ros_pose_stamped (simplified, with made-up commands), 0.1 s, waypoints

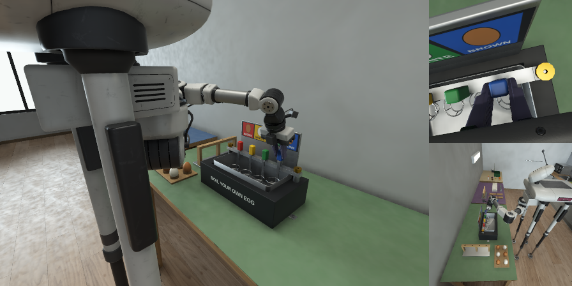R 691 -52 980, 39 0 -92, -2 -100 0, 21. Base. Camera 46 -418 1275, 62 71 -33, 76 -66 -1
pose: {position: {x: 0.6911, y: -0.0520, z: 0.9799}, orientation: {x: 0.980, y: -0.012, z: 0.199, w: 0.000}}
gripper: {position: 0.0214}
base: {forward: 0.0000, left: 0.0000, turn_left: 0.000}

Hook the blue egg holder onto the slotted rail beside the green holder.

pose: {position: {x: 0.6911, y: -0.0523, z: 0.9705}, orientation: {x: 0.980, y: -0.012, z: 0.199, w: 0.000}}
gripper: {position: 0.0136}
